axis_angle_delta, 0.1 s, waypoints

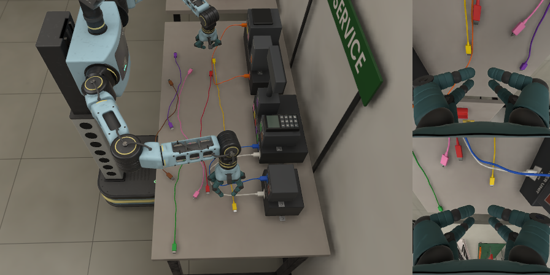R 505 -512 171, 2 -26 -97, 100 6 0, 17, tips 19 -17 109, 19 17 109, -19 21 131, -19 -21 131. L 456 263 121, -3 26 -97, -99 -10 0, 17, tips 19 17 109, 19 -16 109, -19 -21 131, -19 21 131. Base. Camera 415 -981 1270, 2 53 -85, 100 -3 1

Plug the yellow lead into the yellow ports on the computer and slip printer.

right position: 1.5 0.1 -0.9; rotation: -0.23 0.37 0.90 0.7; gripper: 1.8; thumb: 0.0 0.0 0.0; index: 0.0 0.0 0.0; middle: 0.0 0.0 0.0; ring: 0.0 0.0 0.0
left position: 1.5 0.0 0.0; rotation: -0.50 -0.27 -0.82 0.5; gripper: 1.8; thumb: 0.0 0.0 0.0; index: 0.0 0.0 0.0; middle: 0.0 0.0 0.0; ring: 0.0 0.0 0.0
base: 0.0 0.0 0.0
